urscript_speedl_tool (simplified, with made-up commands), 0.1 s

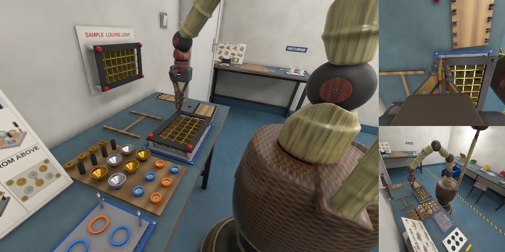R -25 327 768, 0 100 0, 93 0 -36, 0. Base. Camera 412, 4 50 86, 100 -7 0

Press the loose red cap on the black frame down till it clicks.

speedl(in_tool([0.007, -0.001, 0.004, 0.00, 0.00, 0.00]), a=5)
rq_move(255)
set_base([0.000, 0.000, 0.00])
